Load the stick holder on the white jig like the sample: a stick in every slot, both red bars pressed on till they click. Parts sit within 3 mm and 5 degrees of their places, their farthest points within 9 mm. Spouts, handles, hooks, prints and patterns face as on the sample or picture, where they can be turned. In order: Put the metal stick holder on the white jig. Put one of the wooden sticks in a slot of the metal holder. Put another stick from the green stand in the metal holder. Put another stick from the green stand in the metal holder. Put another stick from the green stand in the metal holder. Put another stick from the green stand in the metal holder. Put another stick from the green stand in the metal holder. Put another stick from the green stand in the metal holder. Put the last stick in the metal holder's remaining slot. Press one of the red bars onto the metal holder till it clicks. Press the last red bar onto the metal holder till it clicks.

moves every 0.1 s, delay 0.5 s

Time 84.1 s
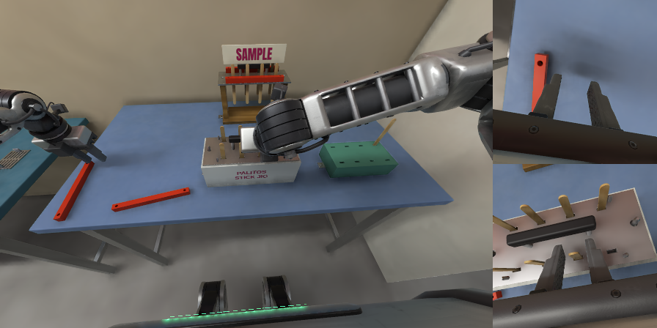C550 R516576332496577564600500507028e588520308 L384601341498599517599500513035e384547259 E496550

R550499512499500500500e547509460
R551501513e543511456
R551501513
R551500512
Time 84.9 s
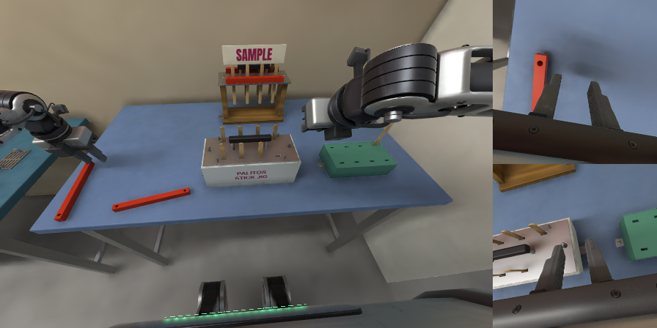C550 R548563335495577563600500507028e619518285 L384601341498599517599500513035e384547259 E496550

R551500513
R551500513499500499500
R550500513
R550500513
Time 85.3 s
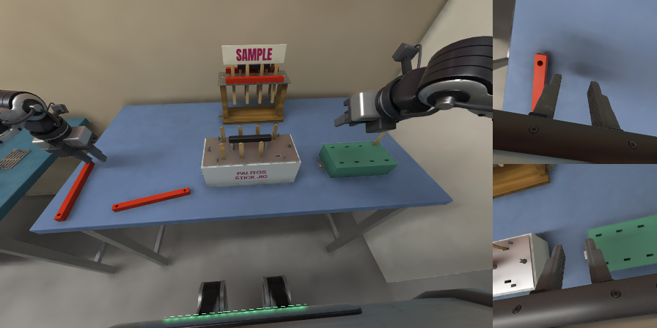C550 R571564341495577563600500507028e631524265 L384601341498599517599500513035e384547259 E496550

R549504514
R546511515
R533521517
R515532517
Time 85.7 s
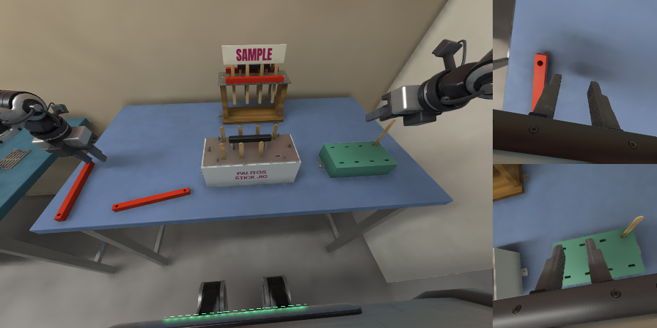C550 R593564347495578562600500507028e634527253 L384601341498599517599500513035e384547259 E496550

R502532514
R499524509
R499514505
hold
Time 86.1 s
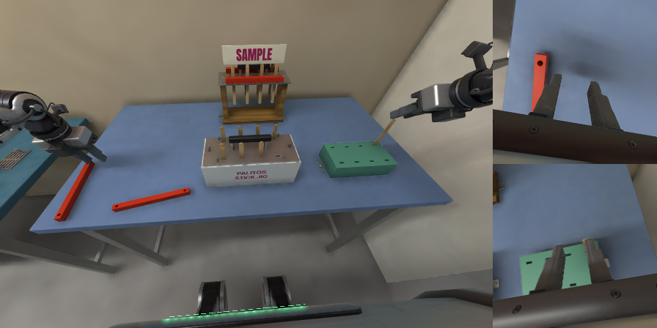C550 R614567353495578562600500507028e635528249 L384601341498599517599500513035e384547259 E496550

hold
hold
hold
R500500500500500500472
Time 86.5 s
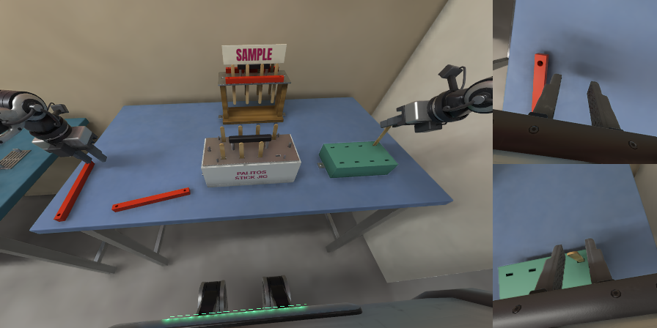C550 R616579358495578562600500507028e634529254 L384601341498599517599500513035e384547259 E496550

hold
hold
hold
R500499500
R500493500
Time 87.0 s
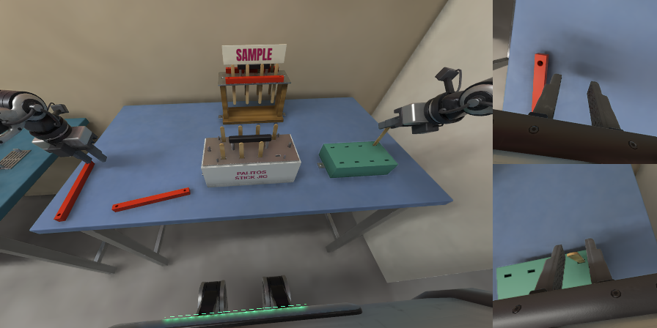C550 R616580359496578562600500507028e634529254 L384601341498599517599500513035e384547259 E496550

R500484500
R500471500
R499460500
R496453499
R491451497
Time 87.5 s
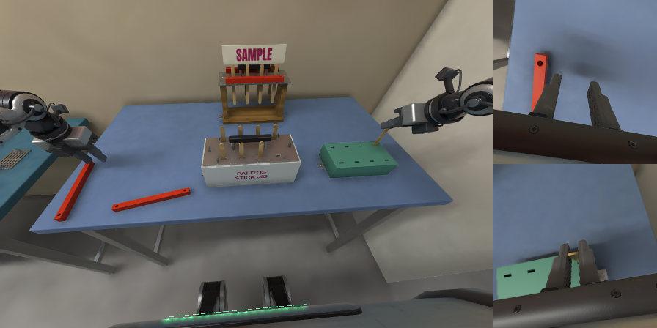C550 R616580359496578562600500507011e634529254 L384601341498599517599500513035e384547259 E496550

R478458493
R464470489
R455484487
R451494485
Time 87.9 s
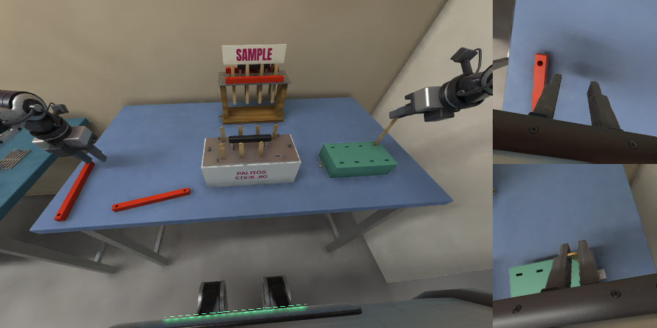C550 R616568359496578562600500507011e634528254 L384601341498599517599500513035e384547259 E496550

R449500484501500501500
R449501484
R449501485e493491519
R449500485e491489524
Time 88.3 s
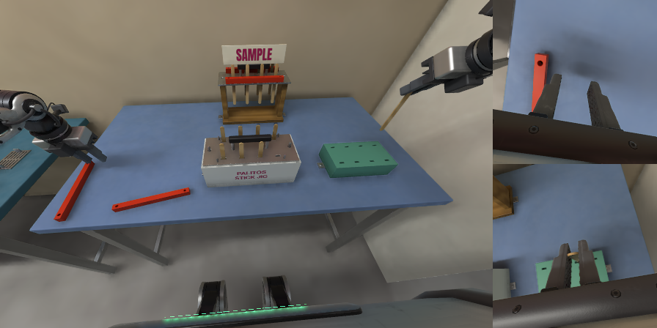C550 R606550356496578562600500507011e634526256 L384601341498599517599500513035e384547259 E496550

R449499484e488489528
R449501484500500500500e484488532
R450500485e481487534
R450500485e475486537
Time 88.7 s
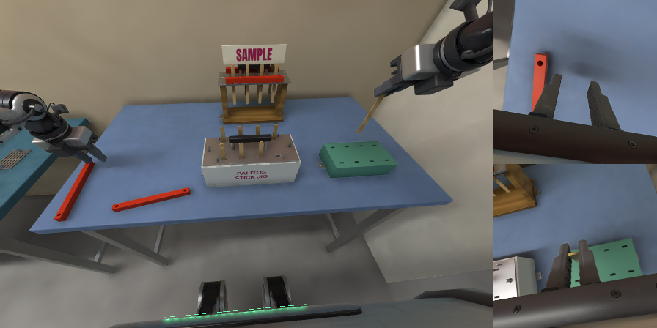C550 R584548349496577563600500507011e632525261 L384601341498599517599500513035e384547259 E496550

R449500486e469485539
R449501487e463485539
R453506491e462488535
R460511496
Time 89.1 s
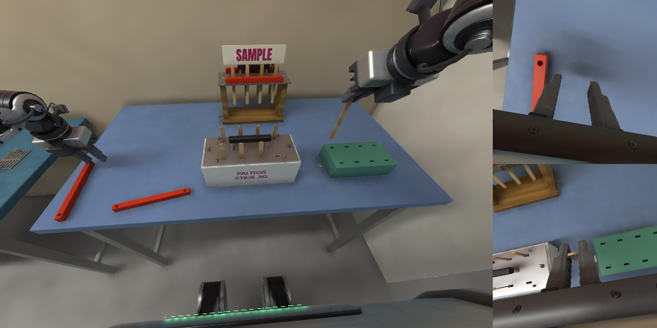C550 R562548342496577564600500507011e627519273 L384601341498599517599500513035e384547259 E496550

R476515499
R491515499
R499509499
hold
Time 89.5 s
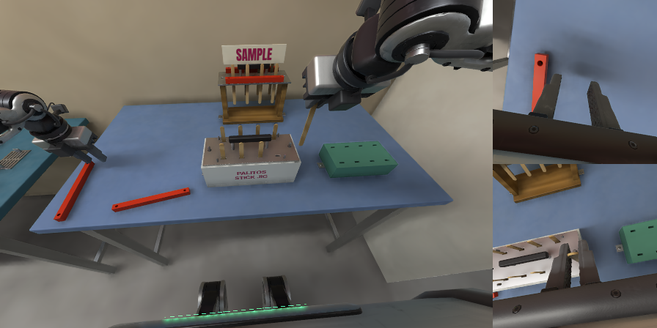C550 R540548335496577564600500507011e613513290 L384601341498599517599500513035e384547259 E496550

hold
hold
R500503501501500500500
R500506501
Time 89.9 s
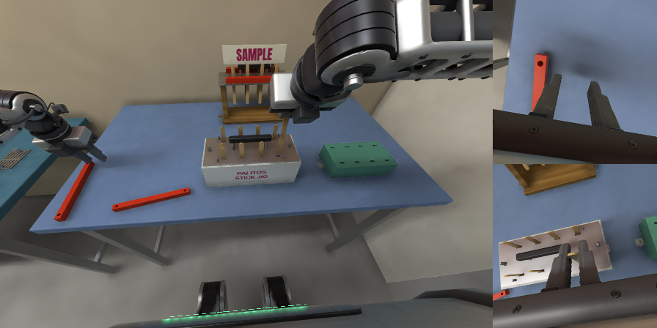C550 R528554334496577564600500507011e603512299 L384601341498599517599500513035e384547259 E496550

R500510500
R500514500
R501524500
R500533500
R500537500e499517504
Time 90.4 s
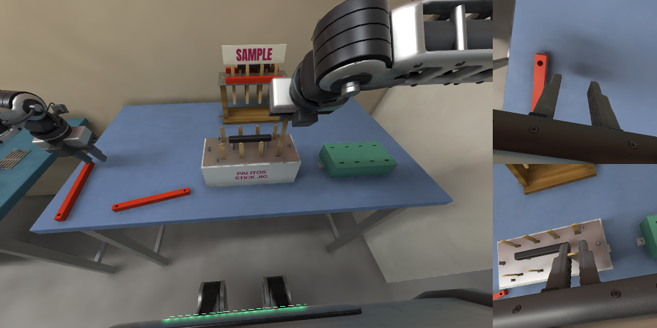C550 R528555334496577564600500507011e603513299 L384601341498599517599500513035e384547259 E496550

R500536500e499516503
R500527499
R500518500
R500508500
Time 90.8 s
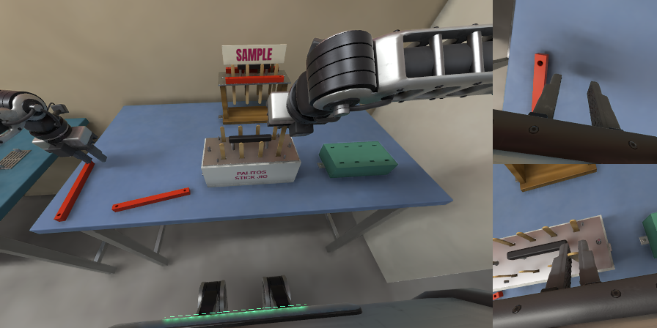C550 R528562334496576564600500507011e603517300 L384601341498599517599500513035e384547259 E496550

hold
hold
R500500500
R500500500500500500517
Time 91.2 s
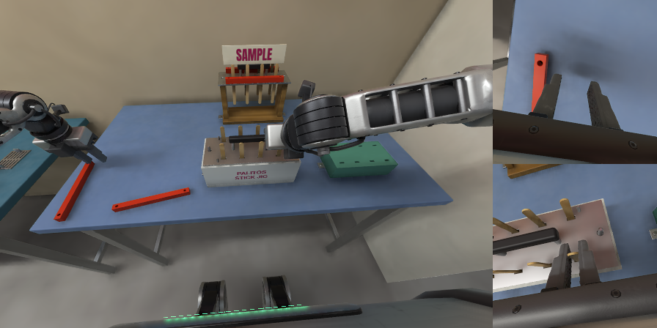C550 R528577334496576564600500507011e602524301 L384601341498599517599500513035e384547259 E496550

hold
hold
R500496498 L499500497
R500489496 L497500492500499500500
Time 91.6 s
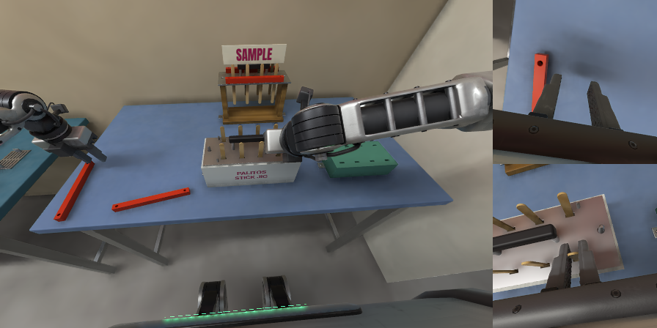C550 R528579334496576564600500507011e602525301 L384601341498599517599500513035e384547259 E496550

R503478492 L492500483500498500500
R507467488 L488500473500498500500
R519467489 L485500465500497500500
R535475494e537489468 L483500461500497500500
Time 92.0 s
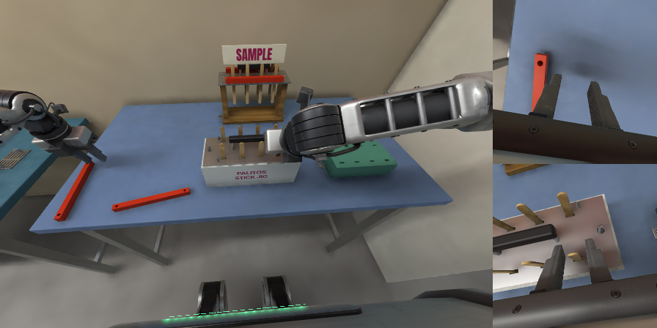C550 R528579334495576564600500507028e602525301 L384601341498599517599500513035e384547259 E496550

R546485500e546497456 L487507468500498500500
R551493504e544507449 L493518483
R552499506500500500500e541514444 L498522494500499499500
R552499506e534514442 L499517499
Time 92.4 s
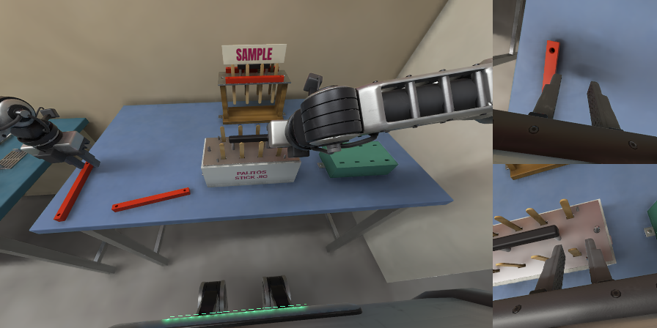C550 R530570331495576564600500507028e604521299 L380601333497599517599500515035e381545252 E496550

R553499505e526514443 L500510500
R553499506e518513446
R551499506 L500501500
R547499505
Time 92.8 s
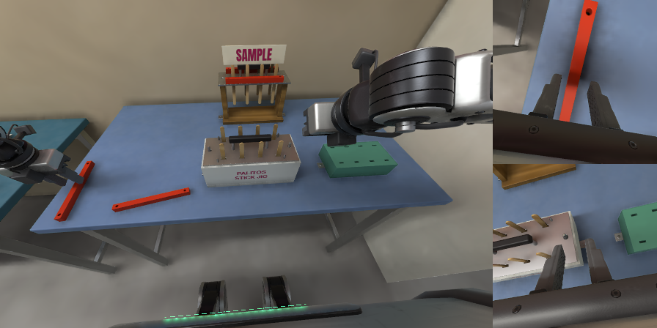C550 R548562330495576564600500507028e622520282 L375605321496598517598500519035e377539240 E496550

R538499504
R526500503
R514500502
hold
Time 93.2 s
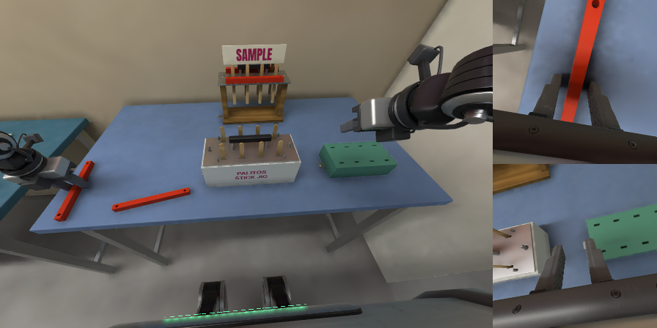C550 R571562333495576564600500507028e633526257 L375610320497598517598499519035e377540240 E496550

hold
hold
hold
L500500500500500500464
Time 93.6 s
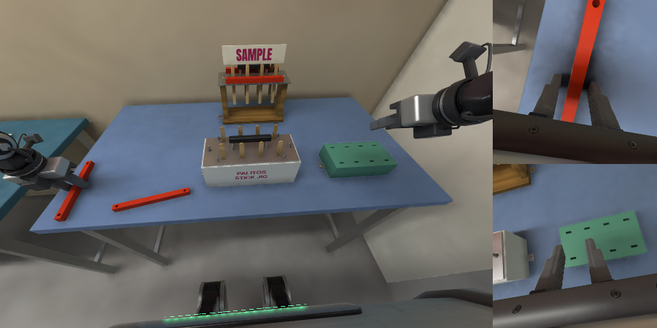C550 R588561334495576564600501507028e635529243 L375610320497598517598500519035e377540240 E496550

hold
hold
hold
L500498500
L500492500
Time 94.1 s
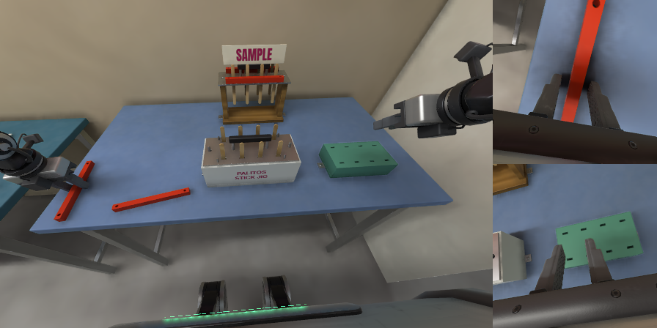C550 R589561335495576564600500507028e636529243 L375610320497598517598500519035e377540240 E496550

L501483500
L503470501500501500500
L506459502500502500500
L515455504500506500500
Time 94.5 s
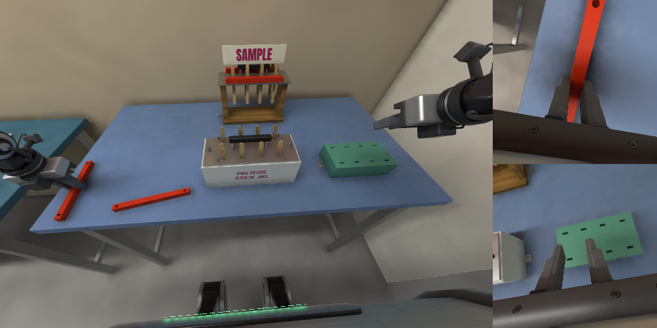C550 R589561335495576564600500507028e636529243 L375610320497598517598500519014e377540240 E496550

L525457506499509500500
L536464509499513500500
L543471511500515500500
L547477512500517500500
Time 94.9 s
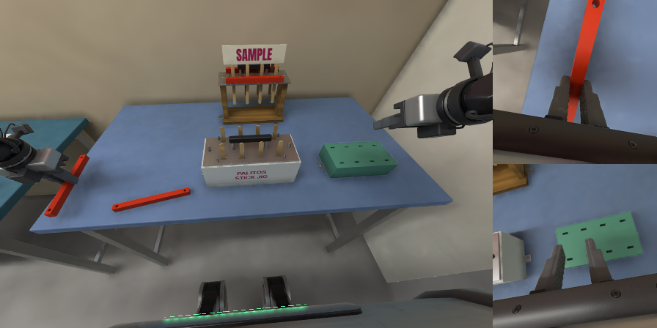C550 R589561335495576564600500507028e636529243 L376600321497598517598500518014e377538240 E496550

L548480512500518500500
L548481512500518500500
L549481512500518500500
L550483512500518499500
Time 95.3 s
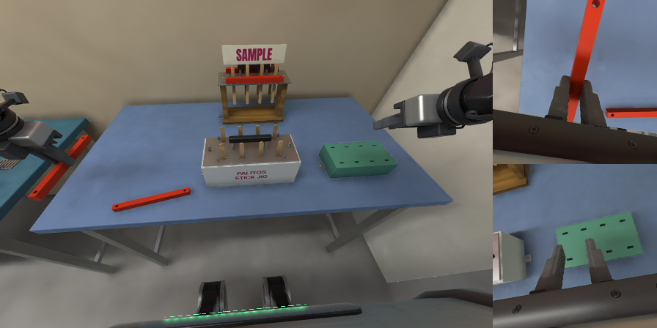C550 R589561335495576564600500507028e636529243 L388582324500599517600500502014e377537243 E496550

L550485512500518499500
L550487512500518500500e519498535
L551488512500518500500e519492533
L551490512500518500500e520485532
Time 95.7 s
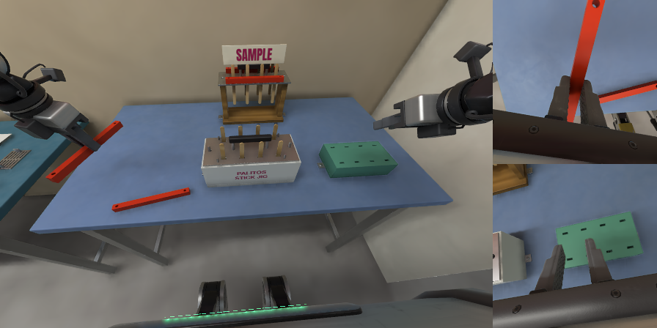C550 R589561335495576564600500507028e636529243 L409573329504599517597500476014e380541254 E496550

L551492512500518499500e522487530
L550493512500518499500e526491530
L550495512501518500500e528489529
L550497512501518500500e530489527
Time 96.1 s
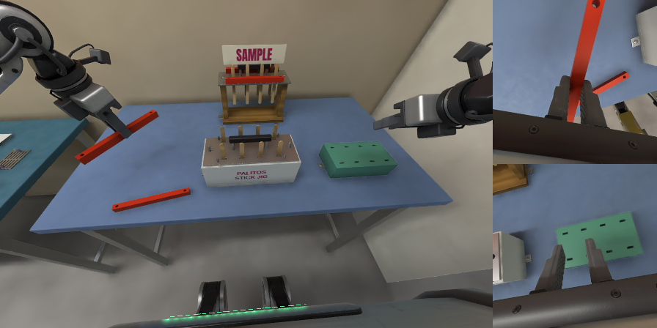C550 R589561335495576564600500507028e636529243 L432567334508599515587500450014e388542270 E496550

L549499512500518499500e534493526
L549500511500518499500
L549500511501518500500
L549500511501519500500
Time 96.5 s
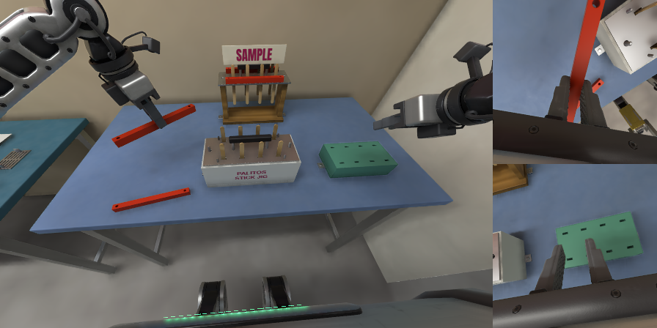C550 R589561335495576564600500507028e636529243 L454563340512599512569500428014e398537284 E496550

L549500512500519500500
L550500512500518500500
L548502511501517500500
L541511508501514499500
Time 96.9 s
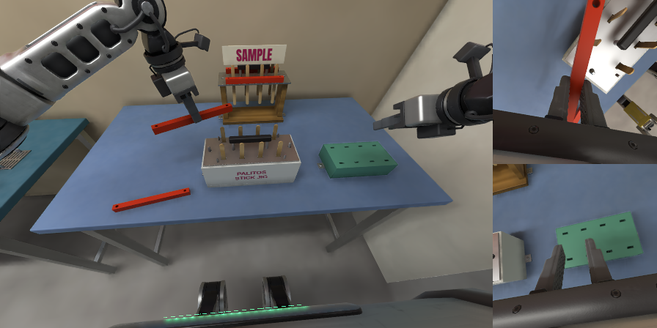C550 R589562335495576564600500507028e636529243 L476563345515598508547500412014e413534296 E496550

L530519505500511499500
L515526501
L504528498
L500525497
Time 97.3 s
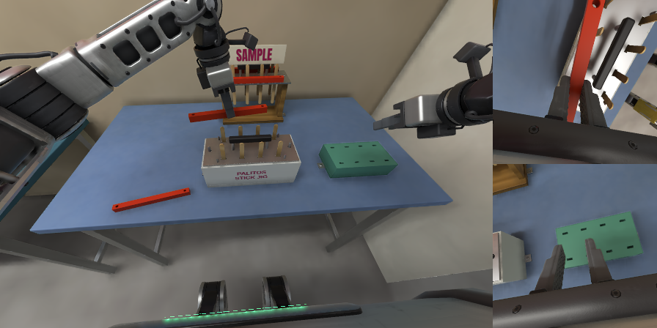C550 R589562334495576564600500507028e636529243 L498563350516599503520500402014e433531304 E496550

L500517497500500500500
L500508498
hold
hold
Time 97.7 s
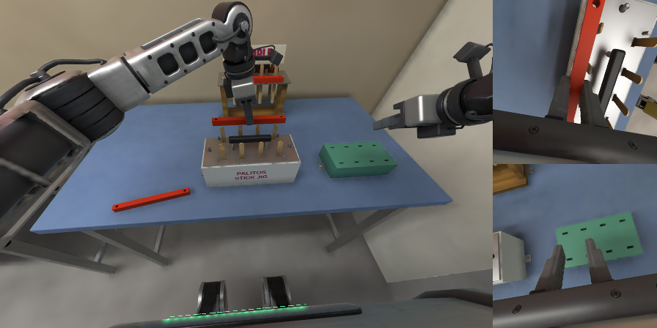C550 R589562335495576564600500507028e635529243 L508572351517598501507500400014e445532305 E496550

L499500500
L499503500
L499505499
L500506499
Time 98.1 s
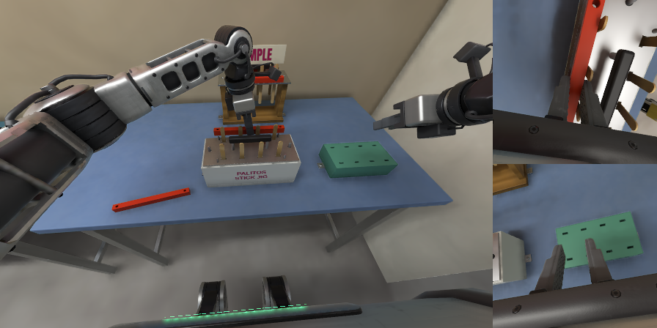C550 R589562335495576564600500507028e636529243 L509579350517598501507500400014e444537305 E496550

L500507500
L500509500
L500511500
L500511500
L500510500
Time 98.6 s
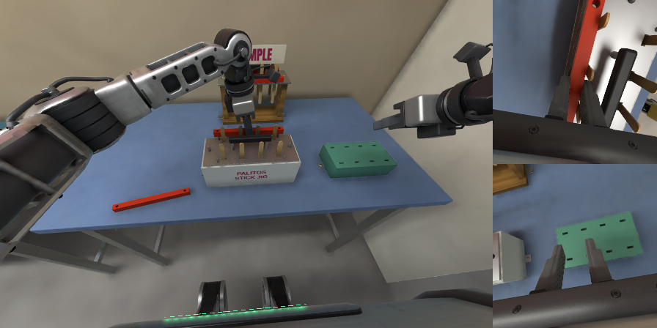C550 R589562335495576564600500507028e636529243 L508580350517598501507500400014e443538305 E496550

L500514500
L500517500
hold
hold
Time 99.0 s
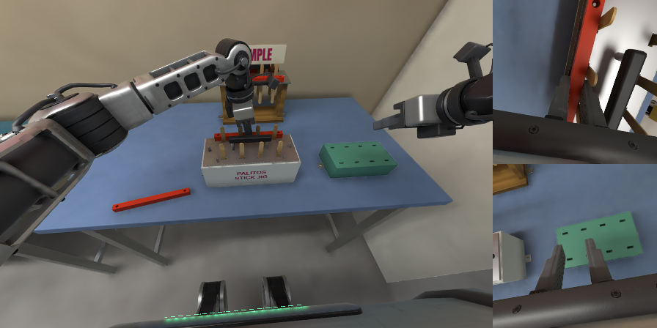C550 R589562335495576564600500507028e636529243 L508584350517598501507500400014e443540305 E496550

hold
L500509500
L500502500
L500499500
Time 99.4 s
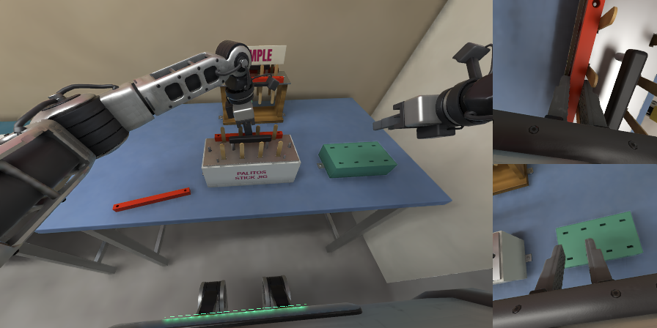C550 R589562335495576565600500507028e636529243 L509584351518598502507500400014e444540305 E496550

L500497500
hold
hold
hold
hold
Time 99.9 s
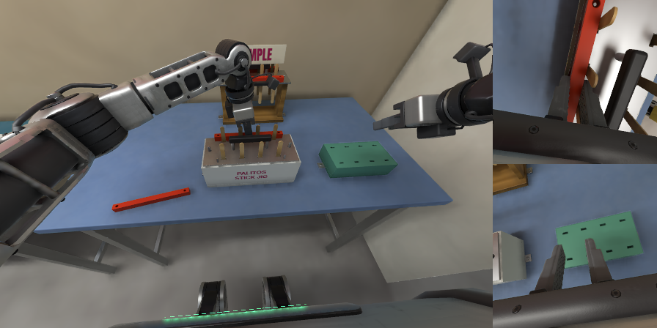C550 R589562335495576564600500507028e636529243 L508584350517598501507500400014e443540305 E496550

L500497500500500500520
hold
hold
hold
L500497499
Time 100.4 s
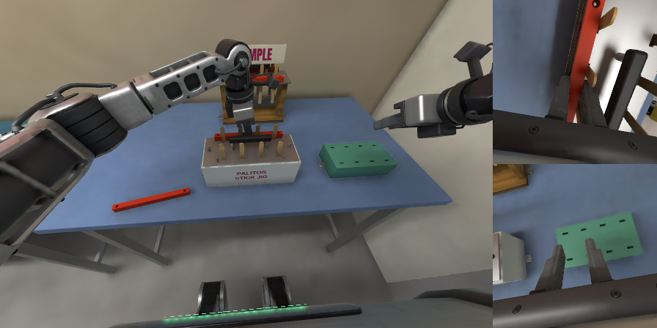C550 R589561335495576564600500507028e636529243 L508584350517598502507500400014e443540305 E496550

L500490499
L500477500
L500464500
L493460496500499500500
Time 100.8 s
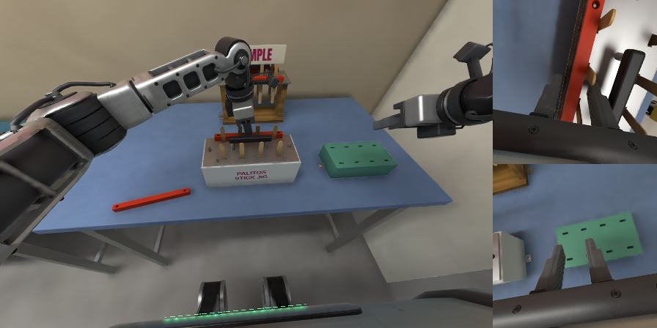C550 R589562335495576564600500507028e636529243 L508583350517598502507501400034e443539305 E496550

L480466488500498500500
L466478481500497500500
L458492477499497500500
L454502474499496500500
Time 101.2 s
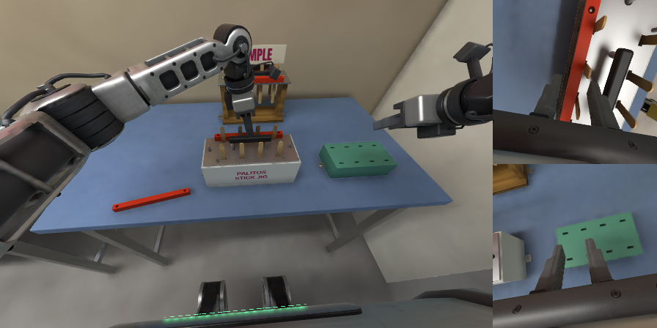C550 R589562335495576564600500507028e636529243 L508576350517598502507501400034e443536305 E496550

L453506473499496500500e451513480
L454510473499496500500e455516477
L455516474499496500500e455515472
L456522475499496501500
